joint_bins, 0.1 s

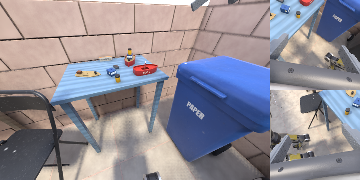R joints 118 64 -70 87 -36 95 -31, 373 -226 344, 8 80 -60, 99 -13 -5, 110. L joints 98 76 -36 114 -52 89 6, 320 235 323, 44 -67 -60, -81 -58 5, 110. Torso joints 231. Base. Head -9 39. Camera 124 -14 315, 77 -12 -63, -16 -99 0

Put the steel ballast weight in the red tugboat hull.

128 128 128 128 128 128 128 255 128 128 128 128 128 128 128 255 128 128 128 128 128 128
